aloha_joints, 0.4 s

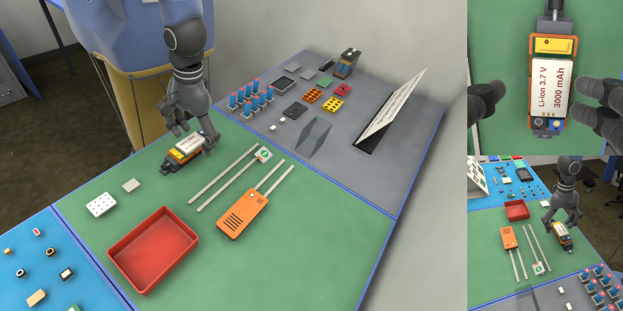R joints 123 38 -122 140 -65 9 -3, 508 -172 864, 0 0 -100, -99 -16 1, 69, tips 0 -54 177, 15 38 167, -15 37 166. Torso joints 559. Camera 908 -417 1325, -47 47 -75, 64 76 8
[2.143, 0.671, -2.122, 2.439, -1.133, 0.160, -0.050, 0.46, 0.000, -0.054, 0.177, 0.015, 0.038, 0.167, -0.015, 0.037, 0.166, 0.559]

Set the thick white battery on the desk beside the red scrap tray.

[2.118, 0.667, -2.126, 2.448, -1.128, 0.137, -0.040, 0.32, 0.000, -0.036, 0.161, 0.015, 0.035, 0.160, -0.015, 0.034, 0.160, 0.559]
